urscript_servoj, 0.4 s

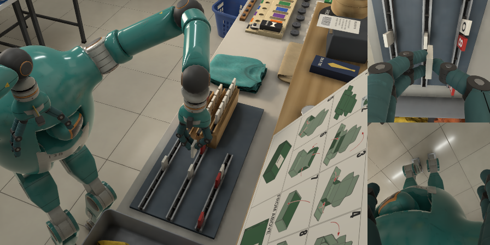R joints 143 65 -60 131 136 -96 -156, 256 -96 249, 0 -1 -100, -15 -99 1, 126, tips 0 -75 145, 12 74 147, -12 74 147. L joints 145 73 -107 98 -62 84 70, 512 220 168, 1 0 -100, 93 37 0, 3, tips 0 11 145, 12 -9 146, -12 -9 147. Torso joints 389. Camera 992 -318 963, -50 51 -70, 72 70 0
servoj([2.4891, 1.1283, -1.0510, 2.2815, 2.3809, -1.6738, -2.7313]) # right
rq_move(0) # right
set_thumb([0.000, -0.075, 0.145]) # right
set_index([0.012, 0.074, 0.147]) # right
set_middle([-0.012, 0.074, 0.147]) # right
servoj([2.5343, 1.2810, -1.8626, 1.7168, -1.0836, 1.4745, 1.2213]) # left
rq_move(250) # left
set_thumb([0.000, 0.011, 0.145]) # left
set_index([0.012, -0.009, 0.146]) # left
set_middle([-0.012, -0.009, 0.147]) # left
set_torso([0.389])

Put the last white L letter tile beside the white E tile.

servoj([2.4902, 1.1279, -1.0508, 2.2806, 2.3812, -1.6748, -2.7313]) # right
servoj([2.6012, 1.5269, -1.9047, 1.7745, -1.1137, 1.5915, 1.0685]) # left
rq_move(255) # left
set_thumb([0.000, -0.004, 0.137]) # left
set_index([0.012, 0.003, 0.141]) # left
set_middle([-0.012, 0.003, 0.141]) # left
